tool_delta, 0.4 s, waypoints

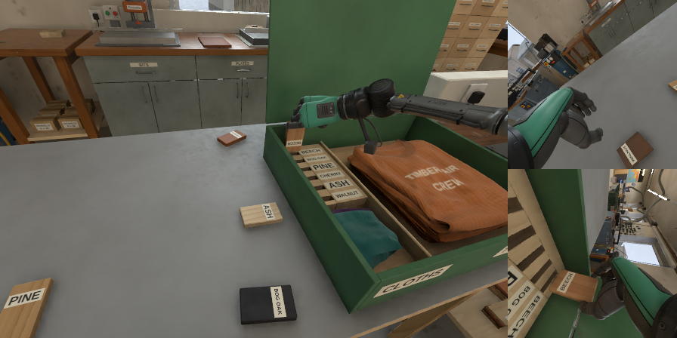R 142 303 584, -25 62 74, -96 -3 -29, 32, tips 17 14 124, 15 78 125, 6 45 63, -10 43 56, -22 42 51. L -557 243 13, -6 99 12, 43 13 -90, 35, tips 15 -22 124, 21 -72 125, 4 -71 125, -13 -72 122, -28 -74 109. Base. Head -18 28. Camera 1244, 4 62 78, 100 -6 0

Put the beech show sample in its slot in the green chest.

R502501502501498499485t501527494i503473494m500500500r500500500l501499501 L500500500500500500501t500500500i500500500m500501500r500500500l500500500 B500500500
